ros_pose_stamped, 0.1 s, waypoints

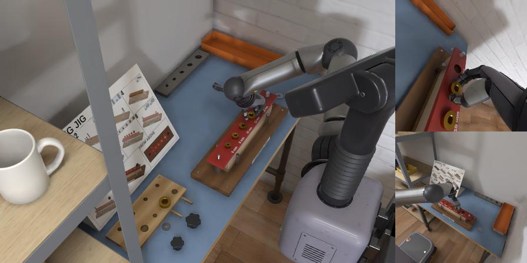R 371 -414 106, 0 0 -100, -41 -91 0, 27, tips 13 19 105, 21 59 106, 6 58 105, -8 36 48. Base. Camera 65 543 1113, 31 -59 -74, -88 -47 0
pose: {position: {x: 0.3712, y: -0.4145, z: 0.1056}, orientation: {x: -0.977, y: 0.212, z: -0.001, w: 0.000}}
gripper: {position: 0.0269}
thumb: {thumb_x: 0.0128, thumb_y: 0.0189, thumb_z: 0.1045}
index: {index_x: 0.0208, index_y: 0.0585, index_z: 0.1057}
middle: {middle_x: 0.0056, middle_y: 0.0582, middle_z: 0.1052}
ring: {ring_x: -0.0082, ring_y: 0.0356, ring_z: 0.0483}
base: {forward: 0.0000, left: 0.0000, turn_left: 0.000}

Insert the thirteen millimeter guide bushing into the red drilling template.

pose: {position: {x: 0.3795, y: -0.3874, z: 0.1356}, orientation: {x: -0.977, y: 0.212, z: -0.002, w: 0.001}}
gripper: {position: 0.0338}
thumb: {thumb_x: 0.0127, thumb_y: 0.0142, thumb_z: 0.1045}
index: {index_x: 0.0208, index_y: 0.0645, index_z: 0.1057}
middle: {middle_x: 0.0056, middle_y: 0.0633, middle_z: 0.1051}
ring: {ring_x: -0.0082, ring_y: 0.0357, ring_z: 0.0482}
base: {forward: 0.0001, left: 0.0006, turn_left: 0.000}
